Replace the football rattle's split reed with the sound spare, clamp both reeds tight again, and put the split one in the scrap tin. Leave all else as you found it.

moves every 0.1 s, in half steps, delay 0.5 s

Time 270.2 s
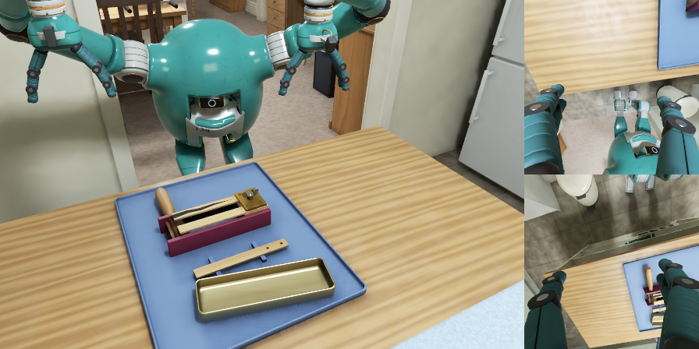C534 R407574439500600499597500523126t500425646i512574647m488574647e363551488 L532586472501600500403501477126t500575645i512426647m488426647e574553528

hold
B503498502
B512494508
B524489516
B535484524
B544479530
B551476534
B555475536
B556475537
B555476537
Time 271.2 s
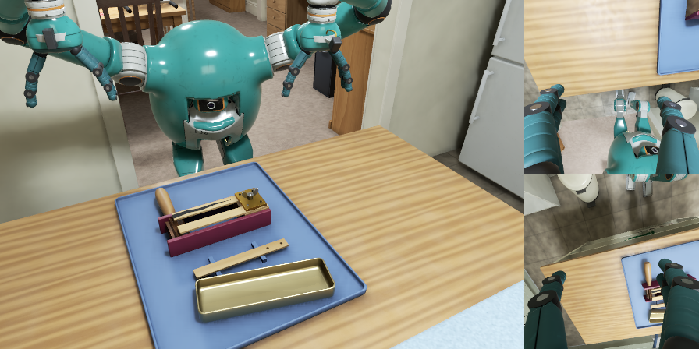C534 R412574427500600499596500527126t500425646i512574647m488574647e365551474 L535586466501600500404501473126t500575645i512426647m488426647e574553523

B550477535
B544480530
B535484523
B524489516
B512494509
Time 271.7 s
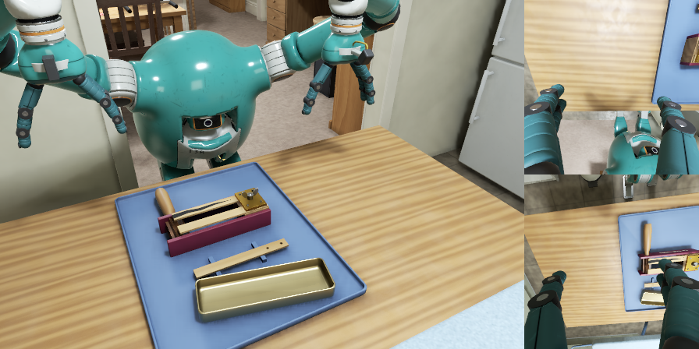C534 R428574390500600500592500540126t500425646i512574647m488574647e376551431 L545586445501600500408501460126t500575645i512426647m488426647e576553508

hold
hold
hold
hold
hold
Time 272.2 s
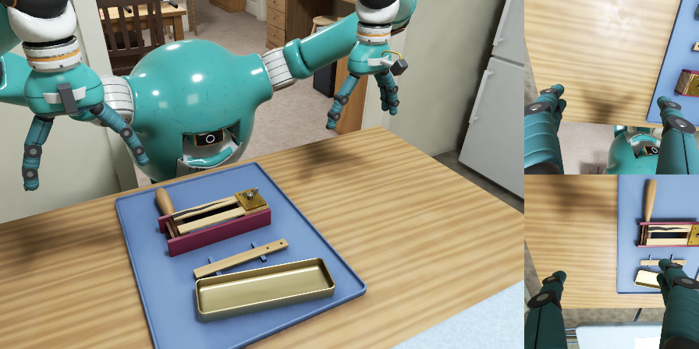C534 R440575369500600500588500547126t500425646i512574647m488574647e385551406 L552587434500600501412501453126t500575645i512426647m488426647e578553499

hold
hold
R506504506499492498500 L492502494500506500500t500492500i500509500m500509500
R515508512498482494500e495512493 L481502490500514500500t500488500i500512500m500512500
R520512516497474492500e492522490 L469504483500524500500t500489500i500511500m500511500
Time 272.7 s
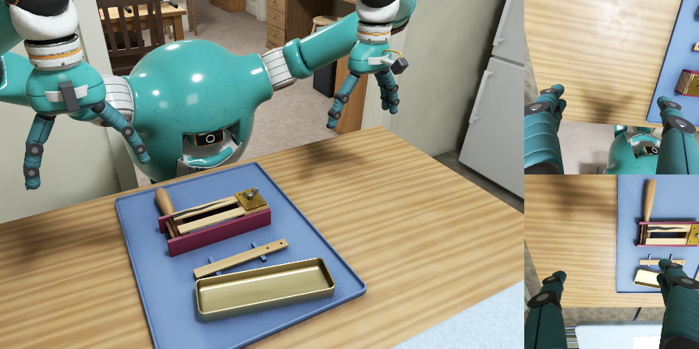C534 R440574370500600499588500547126t500425646i512574647m488574647e385551407 L552586435501600501412501453126t500575645i512426647m488426647e578553500

R526514520497468491500e492524488 L460504478500532500500t500491499i500511499m500511499
R527516522498466488500e490520491 L457504475500536500500t500493500i500511500m500511500
R527516522498466488500 L455504475500536500500t500494500i500511500m500511500
R528516524496464489500 L455506475500536500500t500494500i500512500m500512500
R529516524496464489500 L455506475498536501500t500493500i500512500m500512500
R526516520499466490500 L457506475500534500500t500493500i500512500m500512500
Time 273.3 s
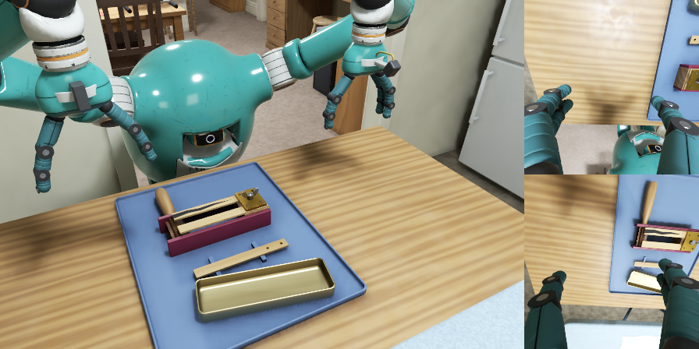C534 R444576373505600498580497560126t500425646i512574647m488574647e383555405 L547587432501600501406501465109t500564646i512438647m488438647e576553495

R524518519499466490500 L457504475500536500500t500492500i500512500m500512500
R521520518498464488500 L455506475500536500500t500491500i500512500m500512500
R521520518498464488500 L455506475498534501500t500491500i500512500m500512500
R520522516496466489500 L457506475499534503500t500491500i500512500m500512500e472498469
R518526515496466489500 L457506475501536502500t500491500i500512500m500512500
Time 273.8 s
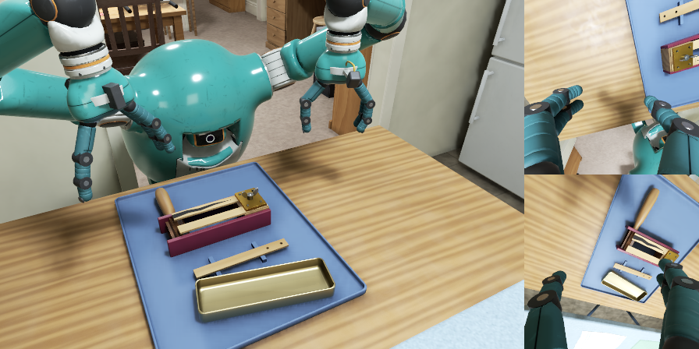C534 R452580379516599498555493583126t500425646i512574647m488574647e381558404 L535588425501600500400501499082t500554646i512455647m488455647e570553485

R515526512498466488500 L455504475500536500500t500489500i500512500m500512500
R514528510499466490500e487510500 L455504475500534500500t500488500i500511500m500511500
R512530509497464491500 L457506475498534501500t500488500i500506500m500506500
R512530509496464489500 L457506475498536501500t500487500i500504500m500504500
R509532507498466488500 L458508477500536500500t500487500
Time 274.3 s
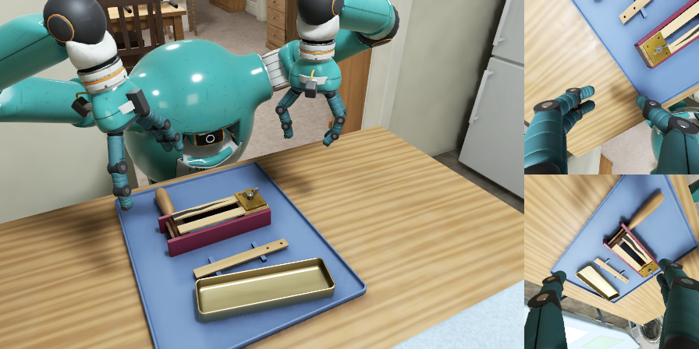C534 R458586384526597502523492597126t500425646i512574647m488574647e378562403 L523590418500600500405500532053t500541646i512472647m488472647e562553476

R506534504498466488500 L460510478500534500500t500494498i500506498m500506498
R505536502496466489500 L466514480500534500500t500497500i500501500m500501500
R503534503497466491500 L473520484500534500500t500498500
R503530501497472492500 L481528488498534501500
R500524500497480492500 L487534492498534501500
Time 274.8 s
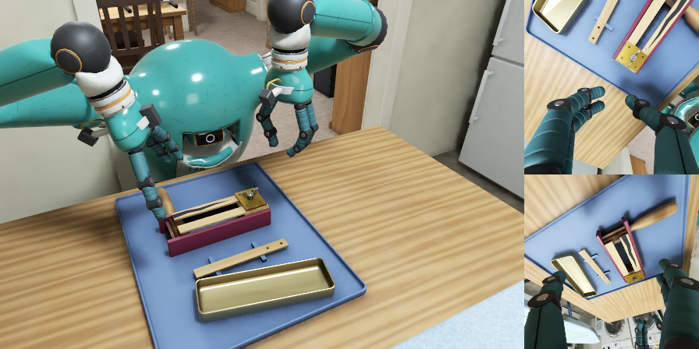C534 R462594387533594509489494599126t500425646i512574647m488574647e375566403 L511591411500600500422500562024t500524646i512483647m488483647e553555467

R500512500499488496500 L490530497500528500500t500499500i500499500m500499500
L496522499500518500500
L500512500500510500500
hold
hold
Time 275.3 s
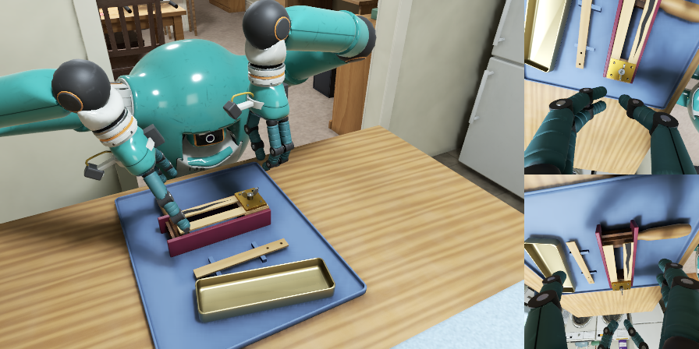C534 R463603388538591517460499592126t500425646i512574647m488574647e373570402 L503597407500600500446500584016t500518646i512485647m488485647e549559461

hold
hold
R502508506t500508500i500492500m500492500 L500502500
R505520513500502500500t500512500i500488500m500488500 L501504502
R507534521t500511500i500489500m500489500 L501506504
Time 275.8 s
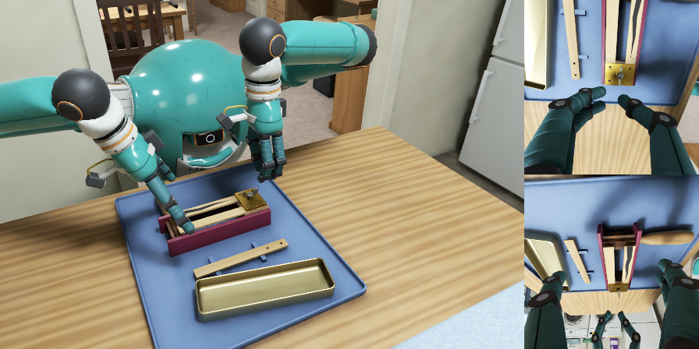C534 R463604388538591518457500590126t500425646i512574647m488574647e373571402 L502601407500600500457500590016t500517646i512484647m488484647e550561461

R512542528500502500500t500509499i500490499m500490499 L501506504
R514544527502502499500t500507500i500489500m500489500
R514544521502502499500t500506500i500489500m500489500e500502500 L499504504
R515542514t500506500i500488500m500488500 L499506504e504496505
R517538511t500507500i500489500m500489500 L501506504
R513532508t500507500i500489500m500489500 L501504504
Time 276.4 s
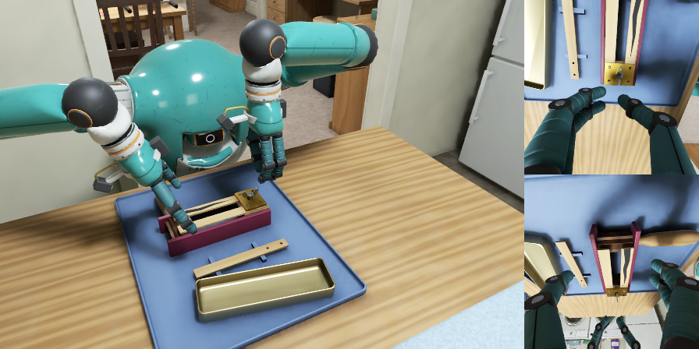C534 R465611392538591517458500591106t500438646i512561647m488561647e372572402 L502602407500600500457500590016t500517646i512484647m488484647e551561461

R508524506t500508500i500495500m500495500
R504512501t500508500i500495500m500495500 L501504502
Rt500498500i500499500m500499500 L499506504
R500502500t500508500i500491499m500490499 L501506504498498501500
Rt500520499i500482498m500482498 L501504504
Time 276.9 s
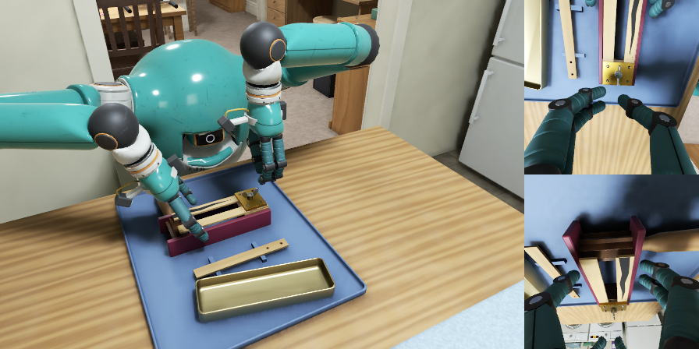C534 R469622396539591518459499591080t500447646i512544647m488544647e373573401 L502603408500600500457500590016t500517646i512484647m488484647e552561462

Rt500530496i500477496m500477496 L501504504
L499506504
Rt500532495i500475495m500474495
Rt500531495 L501504502
L501506504
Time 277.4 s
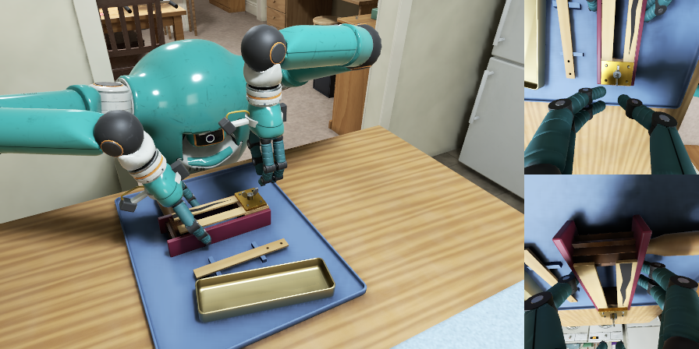C534 R470623397539590518459500591073t500450646i512540647m488541647e374574401 L503605409500600499456501590016t500517646i512484647m488484647e553562462

L501506504
R500502500 L501504502
R500504500 L501504502
R500506500 L501504504
L501504504
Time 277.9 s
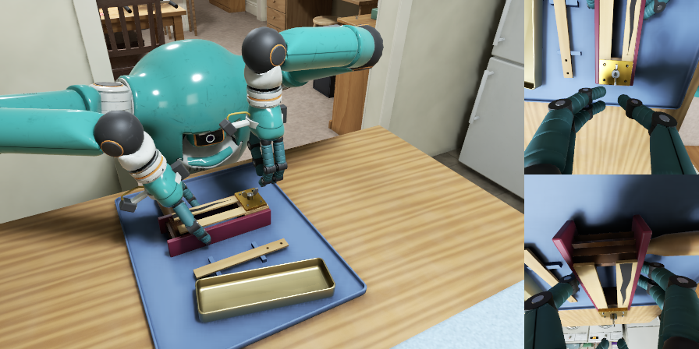C534 R470623396539590518459500591071t500452646i512540647m488541647e374574401 L503606410500600500456500590016t500517646i512484647m488484647e554562463

L501506502
L501506502
hold
hold
hold
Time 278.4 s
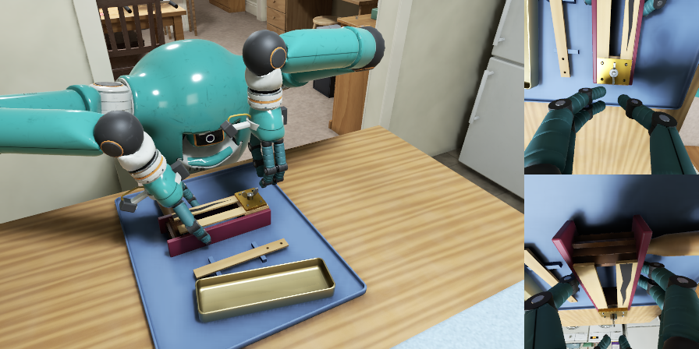C534 R470623396539590518459500591071t500451646i512540646m488540646e374574401 L503607411500600499456501590016t500517646i512484647m488484647e555563463

L492500496
L483502493
L475506488503500501500
L469512485
L475518490
L485520495
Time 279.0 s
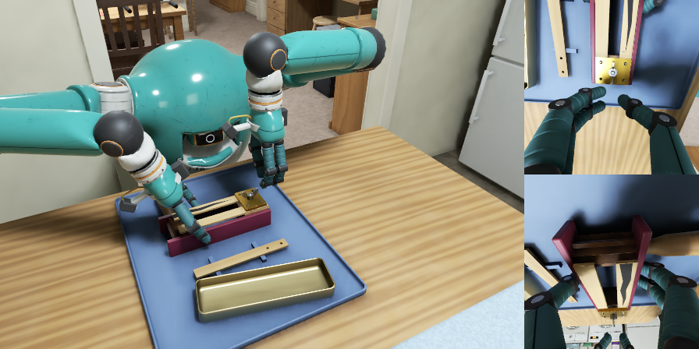C534 R470623396539590518459500591071t500451646i512540646m488540646e374574401 L503608411500600499456501590016t500517646i512484647m488484647e555563463

L492520496
L497518499
L500510500
hold
hold
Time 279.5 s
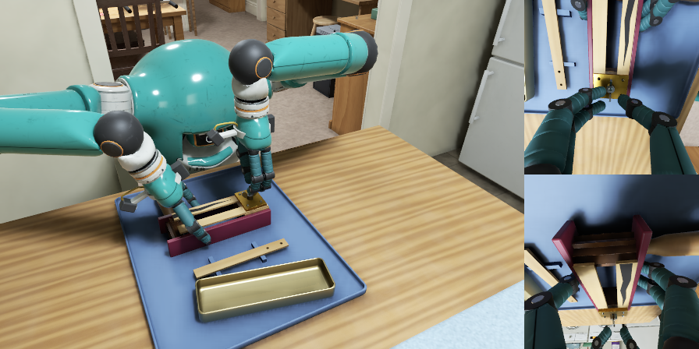C534 R470623396539590518459500591071t500451646i512540646m488540646e374574401 L496611409500600501456499590016t500517646i512484647m488484647e550565459

Lt500495500i500505500m500505500
hold
Lt500495500i500505500m500505500
Lt500495500i500505500m500505500
Lt500495500i500506500m500505500
Lt500495500i500501500m500501500
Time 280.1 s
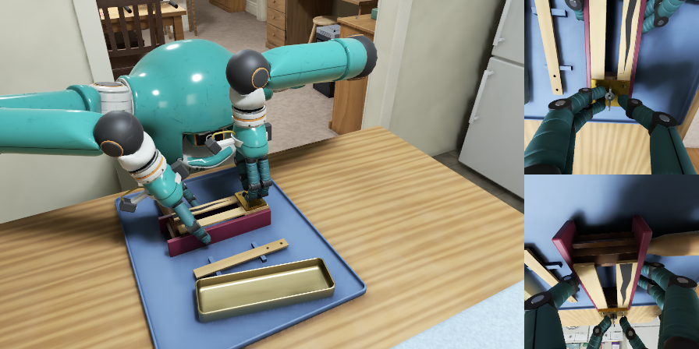C534 R470623396539590518459500591071t500451646i512540646m488540646e374574401 L496614409500600501456499590016t500517646i512484647m488484647e550566458

Lt500499499i500502499m500502499
Lt500490495i500510496m500510496
Lt500481489i500518491m500518491
Lt500476485i500523488m500523488
Li500520489m500520489
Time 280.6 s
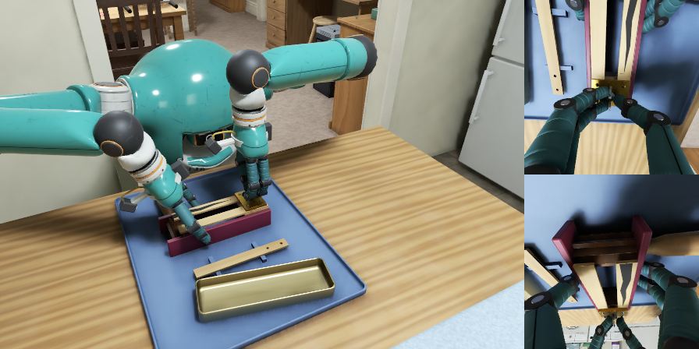C534 R470623396539590518459500591071t500452646i512540646m488540646e374574401 L496614408500600500456499590003t500510646i512490648m488490647e550566458

Lt500479487i500520490m500520490
hold
hold
hold
hold
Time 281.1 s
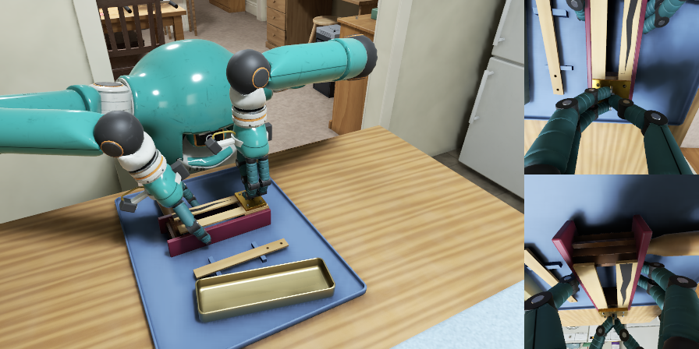C534 R470623397539590518459500591071t500452646i512540646m488541646e374574401 L496614408499600501456499590000t500505643i512492646m488492646e550566458

L498500501499476498500
L498500501500434500500e496482506
L497500499500406500500
L499500498500396500500
L499500498500394500500
L499500498500394500500e492476507
R500506500 L501500497502394499500
L501500497502394499500
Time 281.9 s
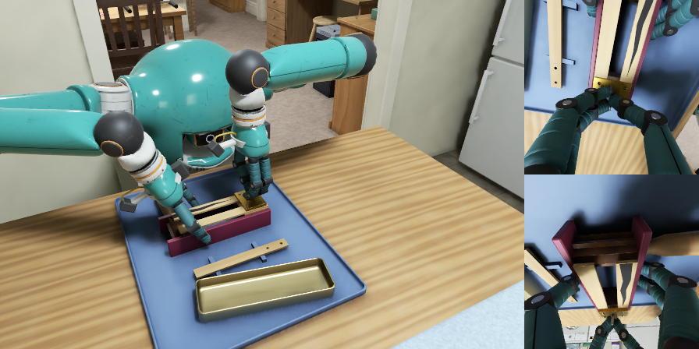C534 R470623397539590518459500591071t500452646i512540646m488540646e374574401 L496614409499600501430499571000t500505643i512492646m488492646e550563459

L501502497502394499500
L503502497501394497500e489474510
L504500499501418497500
L504502499500460500500
hold
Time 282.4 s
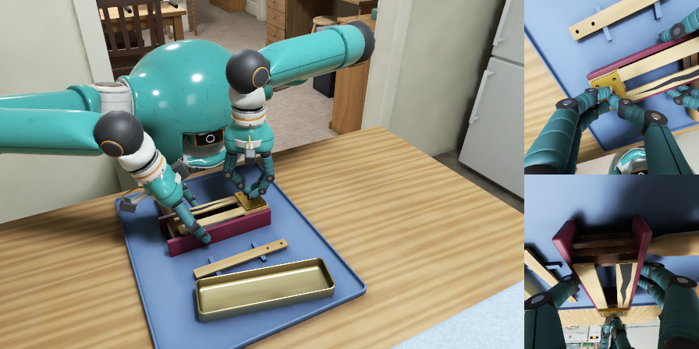C534 R470623396539590518459500591071t500451646i512540646m488540646e374574401 L495614408499600500402499479000t500505643i512492646m488493646e548558461

hold
Lt500479487
Lt500489493i500510494m500510494
L504500501t500510500i500492499m500492499
Lt500520502i500480500m500484500
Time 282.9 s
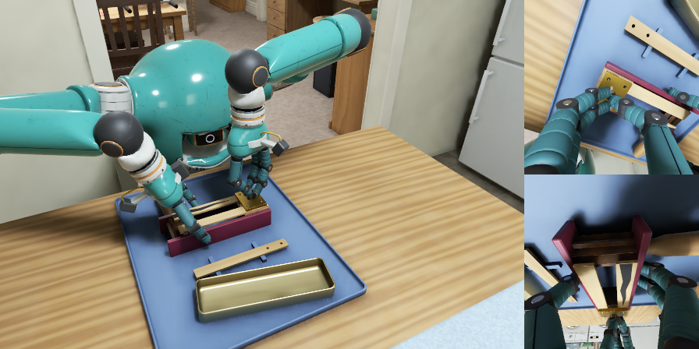C534 R470623396539590518459500591071t500451646i512540646m488540646e374574400 L495614408499600499437498422000t500505643i512492646m488493646e547554463

Lt500523502i500477501m500481501
Lt500522502m500481501
Lt500511501i500491501
Li500497500m500494500
hold
hold
